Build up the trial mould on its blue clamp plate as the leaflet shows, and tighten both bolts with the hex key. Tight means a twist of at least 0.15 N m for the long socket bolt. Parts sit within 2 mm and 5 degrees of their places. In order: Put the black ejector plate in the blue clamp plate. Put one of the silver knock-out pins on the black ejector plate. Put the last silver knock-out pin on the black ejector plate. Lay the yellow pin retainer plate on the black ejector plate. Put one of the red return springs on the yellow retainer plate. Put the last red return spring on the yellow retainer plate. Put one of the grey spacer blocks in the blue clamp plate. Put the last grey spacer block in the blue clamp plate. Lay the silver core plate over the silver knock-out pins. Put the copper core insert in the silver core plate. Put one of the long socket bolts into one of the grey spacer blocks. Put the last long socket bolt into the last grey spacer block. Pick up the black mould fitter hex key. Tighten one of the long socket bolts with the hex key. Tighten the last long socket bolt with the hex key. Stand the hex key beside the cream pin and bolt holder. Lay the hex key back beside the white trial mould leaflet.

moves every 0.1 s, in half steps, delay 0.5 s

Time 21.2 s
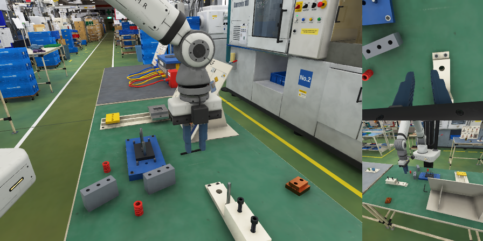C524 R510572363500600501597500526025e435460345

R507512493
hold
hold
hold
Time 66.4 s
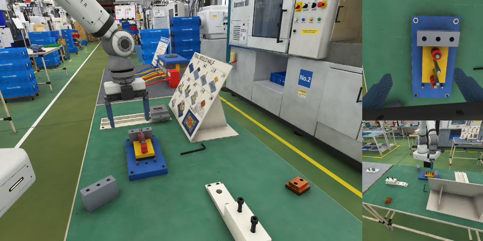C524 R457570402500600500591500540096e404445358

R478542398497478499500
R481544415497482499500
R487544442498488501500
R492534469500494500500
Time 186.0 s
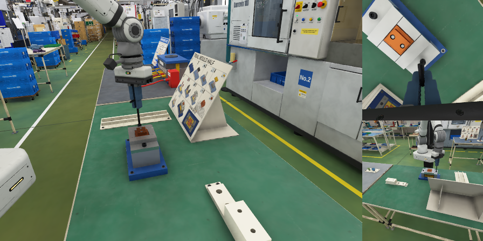C524 R461562422500600500406500535006e407449368

R499498498500374500500
R502498499500374500500
R500500500499374498500
R500500500499374498500
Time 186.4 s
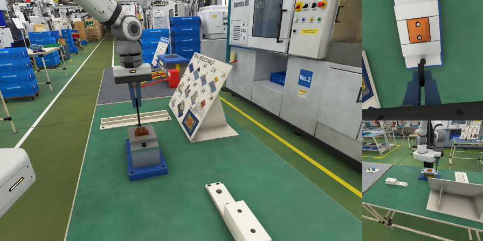C524 R461562422500600499410500456006e407449368

R499500498497374499500
R502500499498374501500
R502500499498374501500
R500498500500374500500
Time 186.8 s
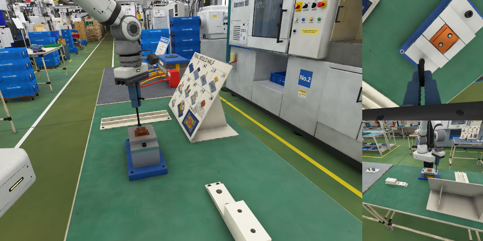C524 R461562422500600500476500403006e407449368

R500498500499374498500
R500500500499374498500
R500500500500374500500
R500500500498374501500
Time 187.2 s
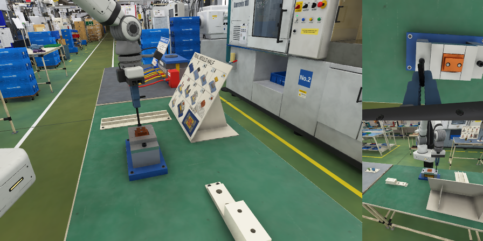C524 R461562422500600500559500419006e407449368

R500498500500374500500
R501500502499374498500
R500500500499374498500
R500500500499374498500
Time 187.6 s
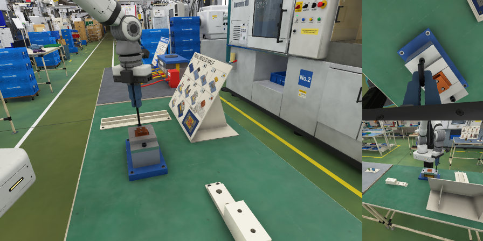C524 R461562422500600500600500494006e407449368

R500498500500374500500
R500498500500382500500
R501500502500424500500
R501504502500468500500
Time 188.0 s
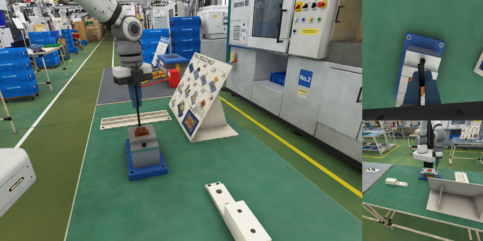C524 R462562422500600500569500572006e407449368

R500506500
R499508498
hold
R499508498498500501500
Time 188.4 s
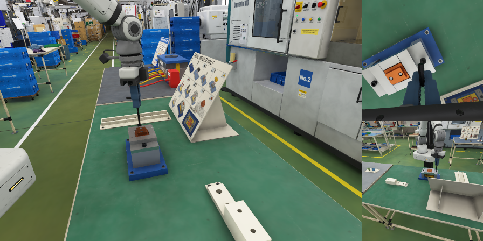C524 R462562422500600500493500600006e407449368

hold
hold
R502506499
R502504499
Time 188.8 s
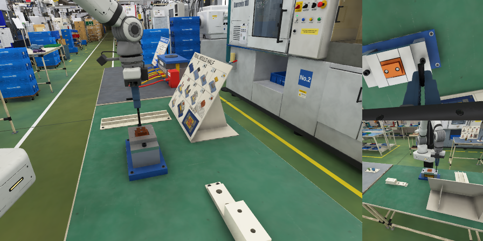C524 R462562422500600501487499599006e407449368

R501504502
R499504503
R496504500
R494504499
